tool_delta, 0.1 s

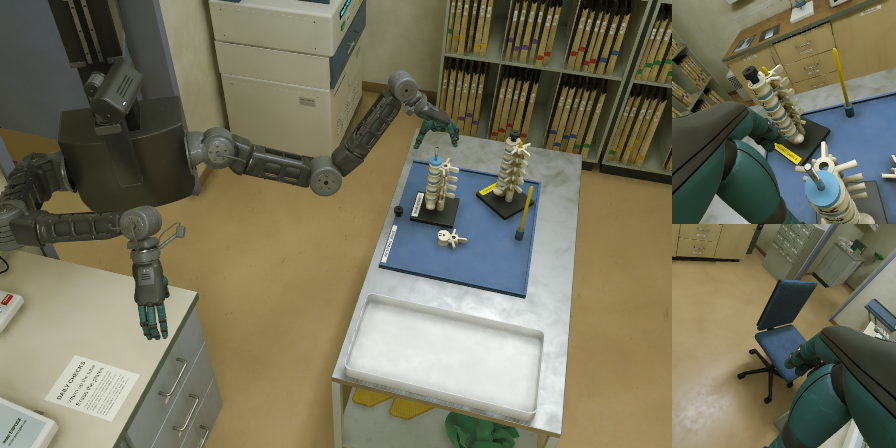R -423 1278 939, 3 100 -2, 9 -3 -100, 96, tips 15 -12 123, 21 106 124, 4 106 125, -13 107 122. L 274 1336 1600, 1 99 -13, -99 0 -12, 96, tips 15 12 123, 23 -105 124, 6 -105 126, -10 -40 66. Base. Camera 1604, -1 72 69, 100 2 0

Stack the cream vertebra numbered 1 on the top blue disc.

R500500500t500500500 L514505496500501497482t499487501i500515501m500512500r500500500
